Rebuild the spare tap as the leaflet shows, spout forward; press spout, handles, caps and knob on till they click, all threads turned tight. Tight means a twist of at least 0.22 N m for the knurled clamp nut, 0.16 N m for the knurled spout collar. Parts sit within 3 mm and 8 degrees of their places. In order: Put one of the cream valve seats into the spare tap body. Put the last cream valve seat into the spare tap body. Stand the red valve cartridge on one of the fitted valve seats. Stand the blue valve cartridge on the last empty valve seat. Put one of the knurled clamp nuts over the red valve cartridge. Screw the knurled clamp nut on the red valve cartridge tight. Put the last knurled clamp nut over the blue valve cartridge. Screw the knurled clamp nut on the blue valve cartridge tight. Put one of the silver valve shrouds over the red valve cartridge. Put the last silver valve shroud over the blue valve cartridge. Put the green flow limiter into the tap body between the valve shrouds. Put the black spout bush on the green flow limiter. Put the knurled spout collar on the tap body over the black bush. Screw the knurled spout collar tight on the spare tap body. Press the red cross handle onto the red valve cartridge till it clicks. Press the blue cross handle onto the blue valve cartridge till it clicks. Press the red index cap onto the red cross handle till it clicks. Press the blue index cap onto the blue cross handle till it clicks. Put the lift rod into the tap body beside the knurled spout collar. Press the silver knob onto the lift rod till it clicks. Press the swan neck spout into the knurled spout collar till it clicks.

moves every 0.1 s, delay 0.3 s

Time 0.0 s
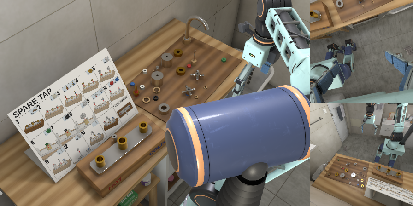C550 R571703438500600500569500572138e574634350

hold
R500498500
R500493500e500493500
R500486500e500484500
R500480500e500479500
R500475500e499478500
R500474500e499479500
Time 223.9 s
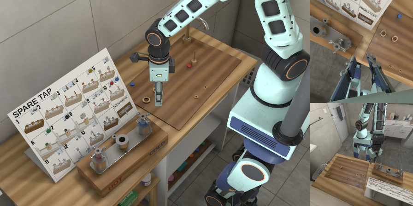C550 R503740460499600499497501600035e557604436

R522514547501491500500e489505523
R521514548500491499500
R520513549500490499500
R519513551501490500500
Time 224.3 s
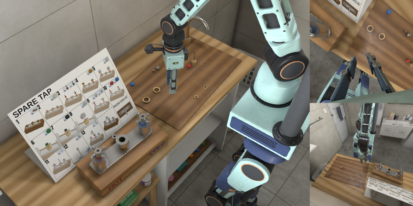C550 R515746480500600500483500598035e555604447

R518513550501490500500
R517513550501491500500
R517514550501491500500
R518513550501491500500e497515536
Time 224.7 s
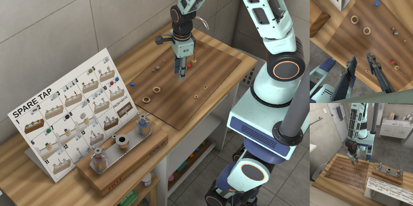C550 R523752502500600499468501595035e551608461

R517513549501492500500e498516535
R516515547501494501500e500517536
R514518541501496501500
R510521530
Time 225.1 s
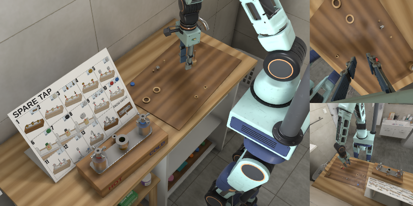C550 R531758524501600499456501590035e548614477

R505520517
R502515506
R501509501
hold
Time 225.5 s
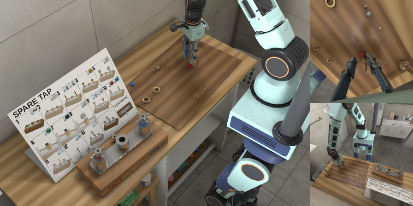C550 R536766540500600499451501587035e548622492

hold
hold
R499506499
R499513498
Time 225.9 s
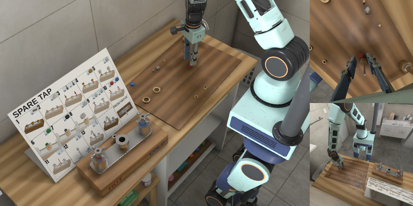C550 R536770541500600500451500587035e548625496

R499515498
R500513499
R500510499
R500507500
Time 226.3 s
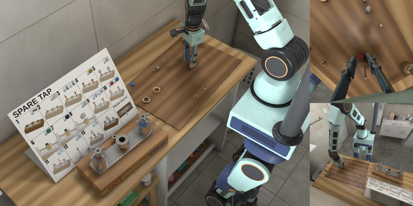C550 R536773540500600500451500587035e547626497

R500503500
hold
hold
R500500500500500500473
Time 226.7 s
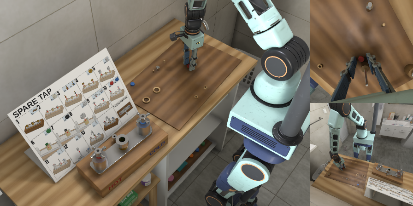C550 R536777540500600500451500587035e546629500

hold
hold
hold
hold
hold
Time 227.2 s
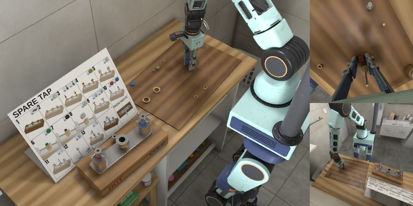C550 R536777540500600500451500587021e546629500

hold
hold
R497488497
R493476492
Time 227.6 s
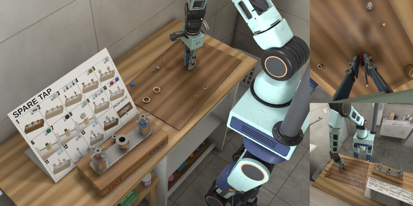C550 R536777540500600500451500587017e546629500

R484473480500501500500
R474477468500504499500e488484462
R468481461499506499500e484488458
R466484459499508499500
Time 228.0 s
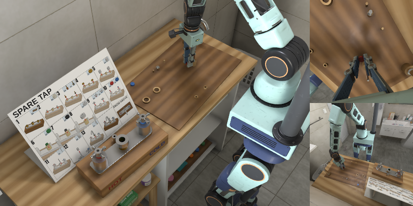C550 R534771537499600501452499587017e547626496

R466487460500511500500
R466488459500514500500
R466488459499515500500
R466488459499515500500e491497461
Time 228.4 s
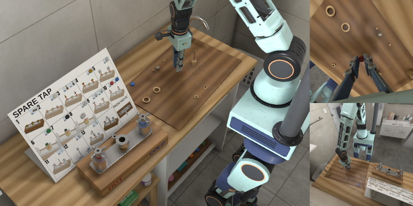C550 R520762520500600500461500592017e541619478

R466487459500516500500
R467487457500516500500
R468488457499516500500
R469488458499516500500
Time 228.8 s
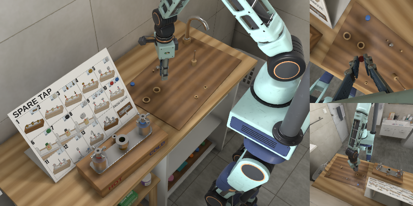C550 R505757502500600500483500599017e537617461

R470488457500516500500e500503465
R471487456500516500500e501504465
R472487454500515500500e502504467
R473488455500515501500e502504470
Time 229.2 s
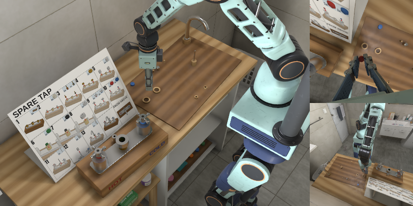C550 R491751483500600500508500600017e536617445

R474488454500516501500e503505471
R476488453499516500500e503507472
R477487452499516500500
R477487452500516500500
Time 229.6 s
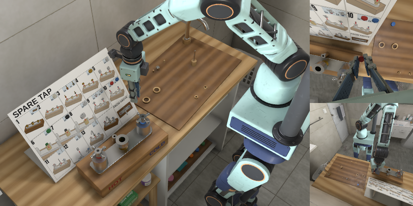C550 R480746466500600501529499596017e537619430

R478488452500515500500
R477488453499515500500
R477488453499513501500e500513478
R478488453500511501500
